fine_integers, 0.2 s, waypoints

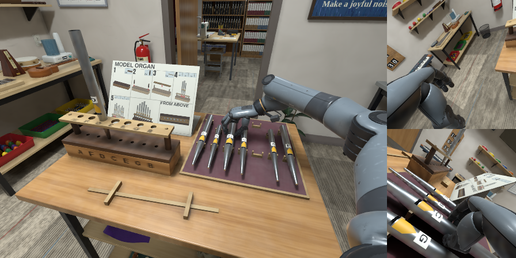R 648 -455 44, 16 20 -97, 62 74 26, 25, tips 17 26 123, 25 67 125, 6 67 124, -13 41 62. L 458 442 288, 1 0 -100, -95 -31 -1, 68, tips 17 -4 124, 27 -89 125, 6 -89 125, -13 -40 66. Base. Head -25 33. Camera 131 -38 475, 76 -36 -54, -43 -90 0
64827,-45464,4429,10355,28502,3778,2457,1652,2607,12328,2534,6706,12476,560,6722,12430,-1325,4073,6174,45827,44170,28761,-25393,18394,-140,6803,1690,-450,12356,2741,-8896,12480,560,-8909,12484,-1311,-4024,6624,0,0,0,-4406,5723

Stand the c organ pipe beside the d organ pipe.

64817,-45400,6327,10344,28487,3791,965,1970,5280,11431,2437,5241,12069,560,5354,11919,-1322,4071,6010,45791,44193,28769,-25392,18394,-147,6786,1700,-410,12354,2781,-8957,12478,560,-8951,12477,-1327,-4026,6571,3,2,2,-4383,5736
